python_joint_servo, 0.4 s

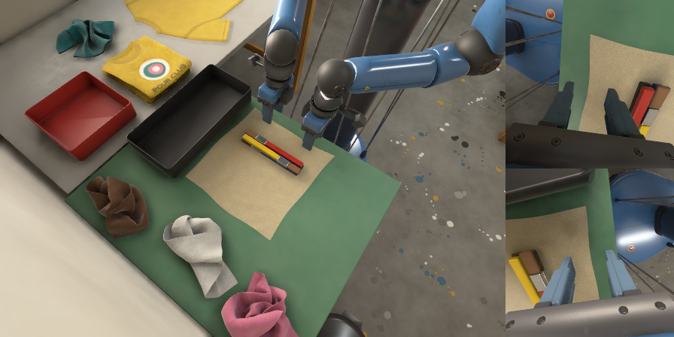R joints -26 -19 112 -1 -91 -63, 296 -115 835, 2 0 -100, -100 2 -2, 44. L joints -41 -11 104 -1 -93 -49, 301 25 834, 2 0 -100, 100 -1 2, 44. Torso joints 772. Base. Camera 763 158 1503, -38 -28 -88, -60 80 1
right.servo_j([-0.449, -0.337, 1.950, -0.013, -1.593, -1.106])
right.gripper.move(0.044)
left.servo_j([-0.724, -0.185, 1.822, -0.013, -1.625, -0.861])
left.gripper.move(0.044)
torso.move(0.772)
base.move(0.000, 0.000, 0.000)

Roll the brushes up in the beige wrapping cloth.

right.servo_j([-0.449, -0.337, 1.939, -0.012, -1.580, -1.106])
left.servo_j([-0.727, -0.188, 1.816, -0.012, -1.616, -0.858])
